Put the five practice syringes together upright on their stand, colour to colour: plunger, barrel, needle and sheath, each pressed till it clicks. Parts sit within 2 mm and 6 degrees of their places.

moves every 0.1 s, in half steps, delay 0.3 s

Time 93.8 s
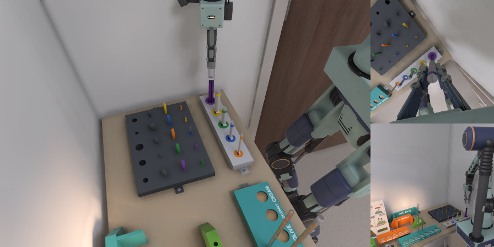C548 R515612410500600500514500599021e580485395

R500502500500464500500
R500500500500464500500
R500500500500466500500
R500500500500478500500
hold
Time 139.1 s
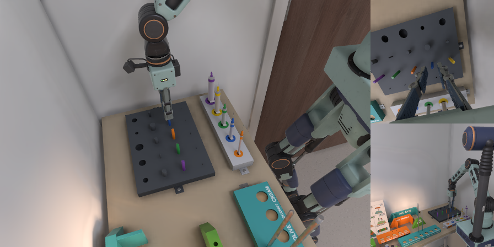C548 R479638384499600500472499596028e547512392

R500532500500502500493
R500522500
R500512500
hold
hold
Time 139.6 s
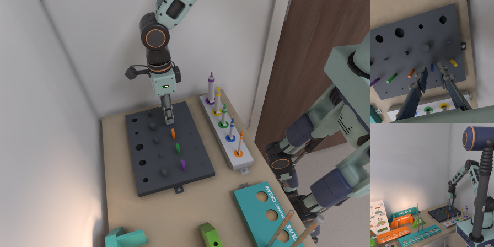C548 R479646384500600500473499596021e544517393

R500500500500500500479
hold
hold
hold
hold
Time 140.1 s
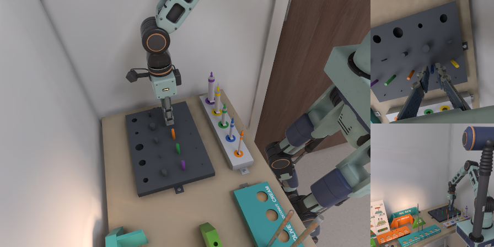C548 R479646384499600500473499596009e544517393

hold
hold
hold
R500484500
R500466500
R500452500
